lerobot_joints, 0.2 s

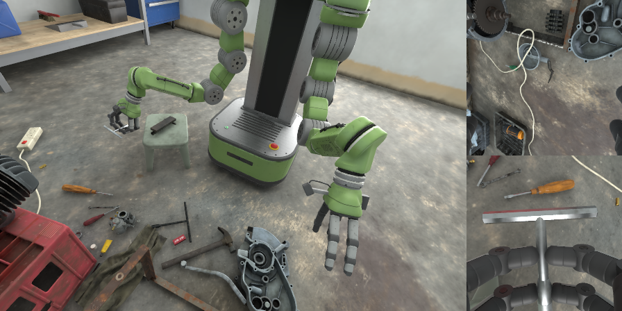R joints 36 -12 32 94 33 -103 79, 467 -475 281, 40 -28 -87, 6 -94 34, 4, tips 18 -11 130, 18 8 130, -18 12 130, -18 -13 130. L joints 20 12 36 84 44 -125 36, 615 392 430, 50 18 -85, -83 -16 -53, 126, tips 18 74 147, 18 -74 147, -18 -74 147, -18 74 147. Torso joints 127. Camera 941 249 907, -67 -27 -69, -46 88 11
{"right_j1.pos": 36.0, "right_j2.pos": -11.6, "right_j3.pos": 32.3, "right_j4.pos": 94.4, "right_j5.pos": 32.7, "right_j6.pos": -103.0, "right_j7.pos": 78.6, "right_grip.pos": 3, "right_thumb_x.pos": 18.4, "right_thumb_y.pos": -11.1, "right_thumb_z.pos": 129.9, "right_index_x.pos": 18.4, "right_index_y.pos": 8.5, "right_index_z.pos": 129.7, "right_middle_x.pos": -18.4, "right_middle_y.pos": 12.3, "right_middle_z.pos": 130.4, "right_ring_x.pos": -18.4, "right_ring_y.pos": -12.7, "right_ring_z.pos": 130.4, "left_j1.pos": 20.0, "left_j2.pos": 12.4, "left_j3.pos": 36.2, "left_j4.pos": 84.0, "left_j5.pos": 43.8, "left_j6.pos": -124.8, "left_j7.pos": 36.0, "left_grip.pos": 100, "left_thumb_x.pos": 18.4, "left_thumb_y.pos": 74.0, "left_thumb_z.pos": 146.6, "left_index_x.pos": 18.4, "left_index_y.pos": -74.1, "left_index_z.pos": 146.5, "left_middle_x.pos": -18.4, "left_middle_y.pos": -74.1, "left_middle_z.pos": 146.5, "left_ring_x.pos": -18.4, "left_ring_y.pos": 74.1, "left_ring_z.pos": 146.5, "t1.pos": 127.0}

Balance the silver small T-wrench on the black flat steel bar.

{"right_j1.pos": 40.5, "right_j2.pos": -15.9, "right_j3.pos": 33.9, "right_j4.pos": 100.7, "right_j5.pos": 35.6, "right_j6.pos": -110.0, "right_j7.pos": 78.8, "right_grip.pos": 0, "right_thumb_x.pos": 18.4, "right_thumb_y.pos": -7.4, "right_thumb_z.pos": 127.8, "right_index_x.pos": 18.4, "right_index_y.pos": 2.6, "right_index_z.pos": 126.6, "right_middle_x.pos": -18.4, "right_middle_y.pos": 3.8, "right_middle_z.pos": 126.4, "right_ring_x.pos": -18.4, "right_ring_y.pos": -3.8, "right_ring_z.pos": 126.3, "left_j1.pos": 20.0, "left_j2.pos": 12.4, "left_j3.pos": 36.1, "left_j4.pos": 84.0, "left_j5.pos": 43.7, "left_j6.pos": -124.7, "left_j7.pos": 35.9, "left_grip.pos": 100, "left_thumb_x.pos": 18.4, "left_thumb_y.pos": 74.0, "left_thumb_z.pos": 146.6, "left_index_x.pos": 18.4, "left_index_y.pos": -74.1, "left_index_z.pos": 146.5, "left_middle_x.pos": -18.4, "left_middle_y.pos": -74.1, "left_middle_z.pos": 146.5, "left_ring_x.pos": -18.4, "left_ring_y.pos": 74.1, "left_ring_z.pos": 146.5, "t1.pos": 127.8}
